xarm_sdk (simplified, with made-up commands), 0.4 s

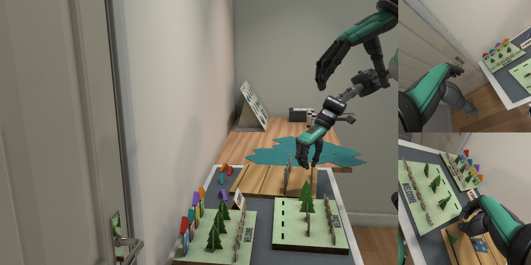R 387 -97 151, 3 0 -100, 83 56 2, 16, tips 15 31 125, 24 62 126, 7 62 125, -10 40 66, -21 39 60. L 348 430 506, 0 0 -100, -100 -1 0, 96, tips 15 12 123, 21 -106 124, 4 -106 125, -13 -107 122, -28 -104 102. Base. Camera 485 1252 621, 20 -95 -25, -98 -20 -4
right.set_servo_cartesian([387.4, -97.4, 151.4, 178.6, 0.8, 124.2])
right.set_gripper_position(141)
right.move_thumb(14.8, 31.3, 124.6)
right.move_index(23.6, 62.3, 125.8)
right.move_middle(6.6, 62.3, 125.1)
right.move_ring(-10.1, 40.4, 66.2)
right.move_little(-21.3, 38.9, 59.6)
left.set_servo_cartesian([348.2, 430.2, 506.4, -179.8, 0.1, -89.6])
left.set_gripper_position(850)
left.move_thumb(15.0, 12.0, 123.1)
left.move_index(21.1, -105.7, 124.2)
left.move_middle(4.0, -106.2, 125.3)
left.move_ring(-12.5, -106.9, 121.5)
left.move_little(-28.2, -104.4, 102.2)
base.move(0.0, 0.0, 0.0)

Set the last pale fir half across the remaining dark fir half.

right.set_servo_cartesian([382.0, -134.5, 129.8, 179.3, 0.3, 97.6])
right.set_gripper_position(146)
right.move_thumb(14.5, 31.4, 124.4)
right.move_index(23.6, 62.5, 125.8)
right.move_middle(6.6, 62.3, 125.7)
right.move_ring(-10.2, 40.7, 65.5)
right.move_little(-21.0, 38.8, 59.7)
left.set_servo_cartesian([348.3, 430.4, 506.2, -179.8, 0.1, -89.6])
base.move(0.0, 0.1, 0.0)
